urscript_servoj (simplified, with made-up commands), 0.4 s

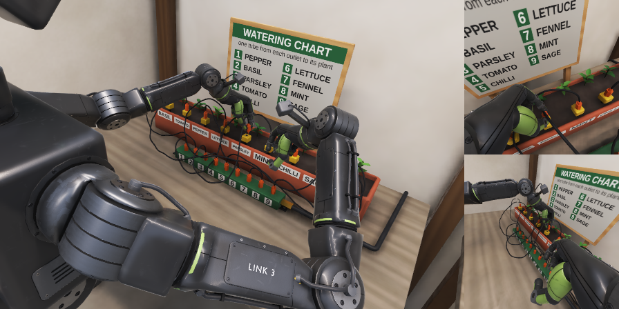R joints 51 47 -28 98 90 -81 7, 493 -195 229, -21 39 -90, 81 58 6, 26, tips 16 19 107, 16 75 108, 6 43 74, -10 40 66, -21 39 60. L joints 69 2 -40 46 40 -61 35, 711 -1 162, 0 -42 -91, -100 1 0, 0, tips 14 -36 124, 20 -58 125, 7 -45 63, -10 -43 56, -22 -42 51. Torso joints 415. Base. Camera -101 -469 664, 70 45 -56, 58 -81 8
right: servoj([0.8893, 0.8263, -0.4833, 1.7057, 1.5747, -1.4200, 0.1193])
right: rq_move(187)
right: set_thumb([0.016, 0.019, 0.107])
right: set_index([0.016, 0.075, 0.108])
right: set_middle([0.006, 0.043, 0.074])
right: set_ring([-0.010, 0.040, 0.066])
right: set_little([-0.021, 0.039, 0.060])
left: servoj([1.2041, 0.0272, -0.6896, 0.7977, 0.7063, -1.0713, 0.6038])
left: rq_move(255)
left: set_thumb([0.014, -0.036, 0.124])
left: set_index([0.020, -0.058, 0.125])
left: set_middle([0.007, -0.045, 0.063])
left: set_ring([-0.010, -0.043, 0.056])
left: set_little([-0.022, -0.042, 0.051])
set_torso([0.415])
set_base([0.000, 0.000, 0.0000])

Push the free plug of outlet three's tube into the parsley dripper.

right: servoj([0.8896, 0.8252, -0.4842, 1.7076, 1.5735, -1.4195, 0.1215])
right: rq_move(186)
right: set_little([-0.021, 0.039, 0.059])
left: servoj([1.2040, 0.0279, -0.6888, 0.7965, 0.7077, -1.0712, 0.6013])
left: set_thumb([0.017, -0.055, 0.117])
left: set_index([0.020, -0.039, 0.117])
left: set_little([-0.021, -0.041, 0.051])
